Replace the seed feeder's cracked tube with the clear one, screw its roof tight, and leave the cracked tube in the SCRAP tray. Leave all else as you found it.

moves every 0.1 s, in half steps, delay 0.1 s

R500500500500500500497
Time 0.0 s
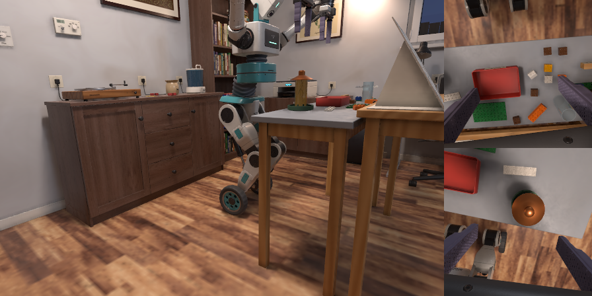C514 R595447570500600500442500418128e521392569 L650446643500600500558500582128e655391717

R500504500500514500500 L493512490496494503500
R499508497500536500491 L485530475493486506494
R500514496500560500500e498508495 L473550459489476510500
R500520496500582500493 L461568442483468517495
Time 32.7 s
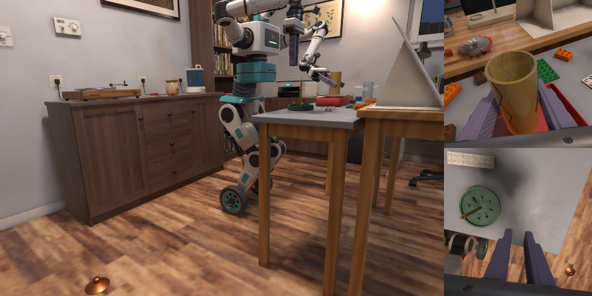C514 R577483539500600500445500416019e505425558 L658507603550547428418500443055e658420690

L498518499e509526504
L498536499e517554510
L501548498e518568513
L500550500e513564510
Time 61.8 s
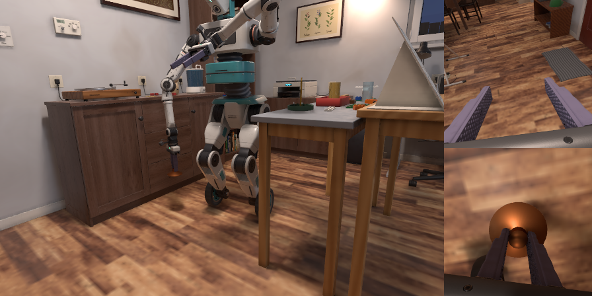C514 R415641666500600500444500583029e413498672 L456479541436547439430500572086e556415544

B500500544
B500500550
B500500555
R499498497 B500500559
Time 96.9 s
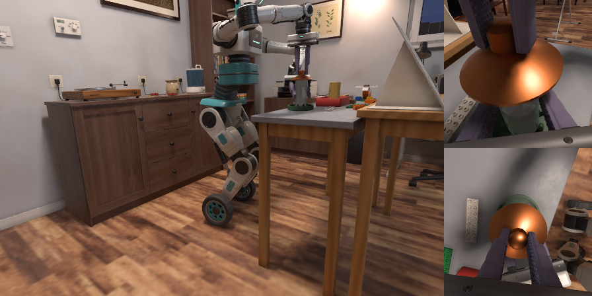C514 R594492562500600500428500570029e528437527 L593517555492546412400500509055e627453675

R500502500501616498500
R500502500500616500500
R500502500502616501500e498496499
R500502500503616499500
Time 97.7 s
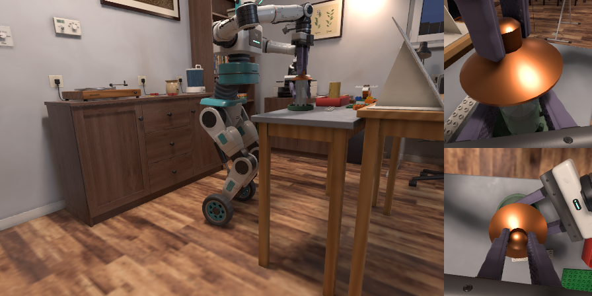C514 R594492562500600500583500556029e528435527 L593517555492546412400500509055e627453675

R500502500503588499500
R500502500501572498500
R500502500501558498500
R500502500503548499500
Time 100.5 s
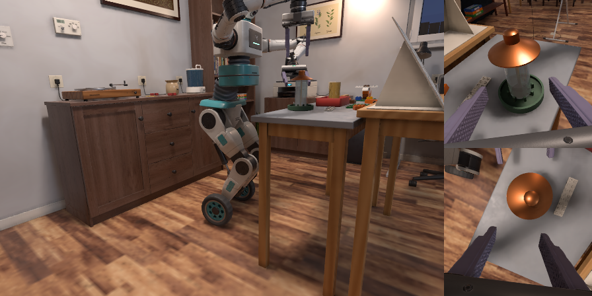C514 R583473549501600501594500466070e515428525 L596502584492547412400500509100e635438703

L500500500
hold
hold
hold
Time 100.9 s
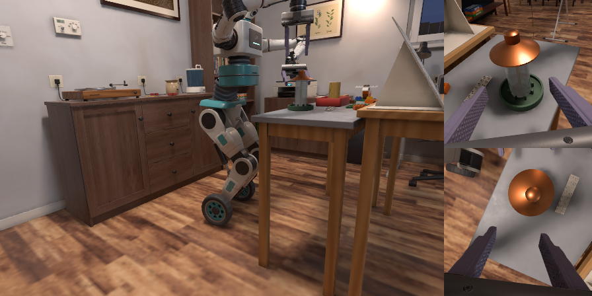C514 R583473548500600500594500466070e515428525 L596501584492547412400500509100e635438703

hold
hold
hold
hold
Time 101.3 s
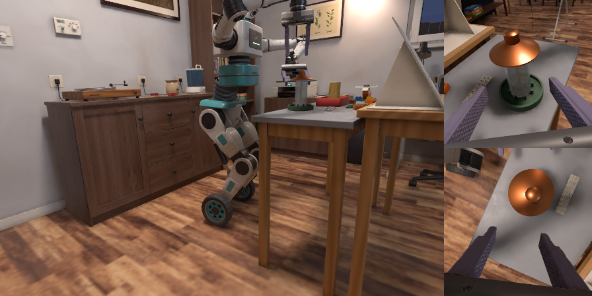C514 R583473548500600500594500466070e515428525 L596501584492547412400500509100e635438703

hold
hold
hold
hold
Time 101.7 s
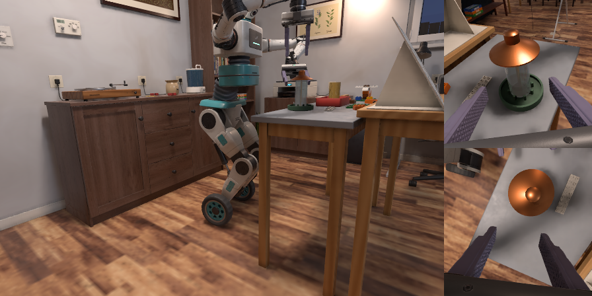C514 R583473548500600500594500466070e515428525 L596501584492547412400500509100e635438703

done
